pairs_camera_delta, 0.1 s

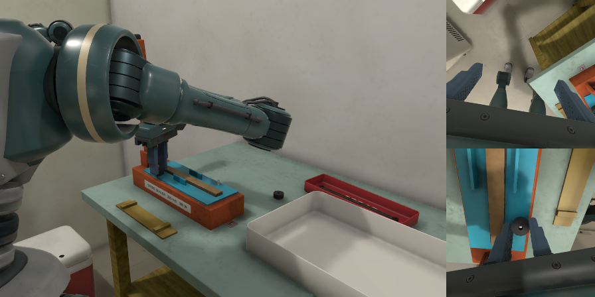R -164 47 973, 0 94 34, -48 30 -83, 26. L -424 -110 1078, 0 94 34, 99 5 -11, 110. Base. Camera 462, 0 -94 -34

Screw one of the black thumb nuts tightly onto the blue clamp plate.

R: position x=+0 y=-2 z=+1 rotation rx=+0.5 ry=+0.0 rz=-0.1 grip=+15 | L: position x=+0 y=+0 z=+0 | base forward=+0 left=+0 turn_left=+0.0
